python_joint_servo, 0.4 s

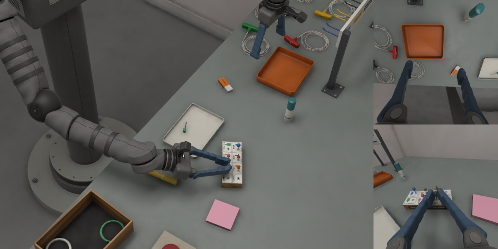R joints 43 10 -35 54 101 -39 123, 769 5 54, 60 75 -29, 78 -62 1, 8. L joints 71 52 -61 84 122 -127 77, 582 389 161, 0 0 -100, 8 -100 0, 124. Camera 1396 -809 1581, -42 44 -79, 70 72 2
right.servo_j([0.743, 0.169, -0.608, 0.943, 1.759, -0.676, 2.138])
right.gripper.move(0.008)
left.servo_j([1.239, 0.911, -1.073, 1.467, 2.131, -2.219, 1.349])
left.gripper.move(0.124)

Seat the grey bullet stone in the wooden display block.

right.servo_j([0.743, 0.168, -0.608, 0.942, 1.760, -0.675, 2.137])
right.gripper.move(0.019)
